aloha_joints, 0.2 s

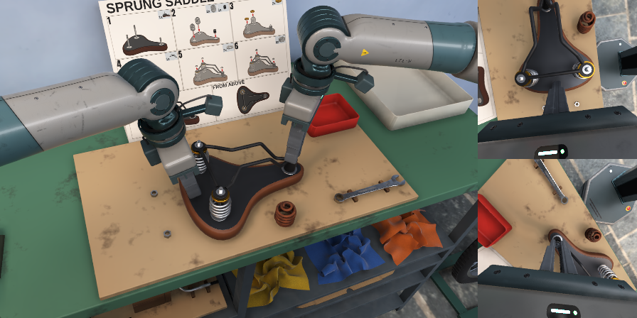R joints 104 34 -92 105 -78 93 -154, 579 -148 95, 0 1 -100, -70 72 1, 12. L joints 107 31 -103 105 108 -68 -19, 579 60 62, 0 -25 -97, -100 0 0, 0. Torso joints 590. Base. Camera 109 207 676, 61 -31 -73, -38 -92 8
[1.868, 0.542, -1.798, 1.838, 1.881, -1.194, -0.337, 0.00, 1.807, 0.600, -1.601, 1.824, -1.354, 1.616, -2.685, 0.09, 0.590, 0.000, 0.000, 0.000]

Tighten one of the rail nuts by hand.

[1.862, 0.542, -1.800, 1.838, 1.877, -1.187, -0.339, 0.00, 1.814, 0.600, -1.609, 1.830, -1.358, 1.610, -2.575, 0.00, 0.590, 0.000, 0.000, 0.000]
